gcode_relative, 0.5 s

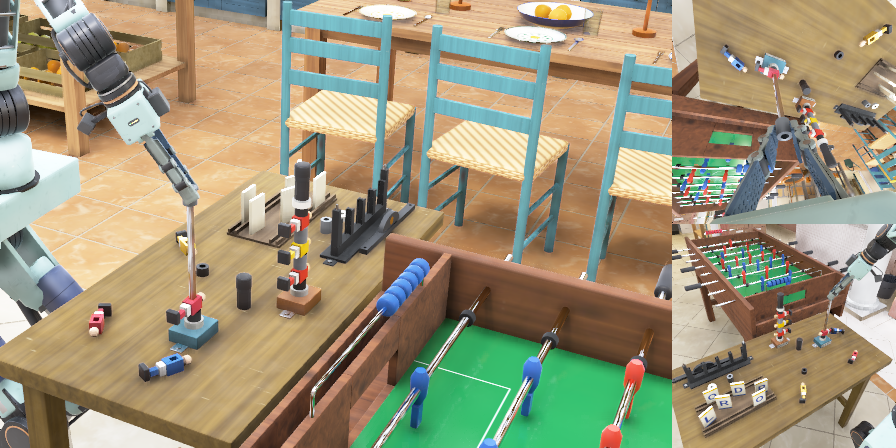R 536 -153 290, 43 26 -86, -51 86 1, 23. Base. Camera 1251 -1414 931, -30 85 -44, 93 36 4

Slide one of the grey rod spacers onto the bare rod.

G91 G1 X-0.5 Y0.4 Z-39.3 A0.0 B0.0 C0.0 S0.2
